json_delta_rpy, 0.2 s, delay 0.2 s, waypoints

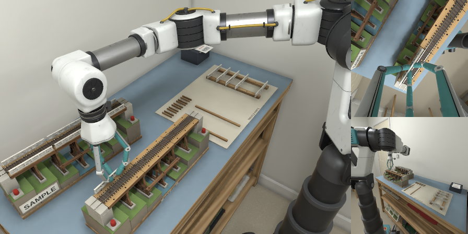R 625 -41 173, -7 4 -100, -76 65 8, 9, tips 0 -3 199, 12 8 200, -13 8 200. Base. Camera 500 480 817, -7 -75 -66, -100 9 0

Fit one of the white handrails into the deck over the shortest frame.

{"arm": {"position": {"x": -0.1, "y": 0.3, "z": -8.6}, "grip": 0.00, "thumb": {"thumb_x": 0.0, "thumb_y": 8.2, "thumb_z": -2.9}, "index": {"index_x": -3.0, "index_y": -6.2, "index_z": -1.8}, "middle": {"middle_x": 3.7, "middle_y": -6.8, "middle_z": -1.9}}, "base": {"forward": 0.0, "left": -0.2, "turn_left": 0.0}}
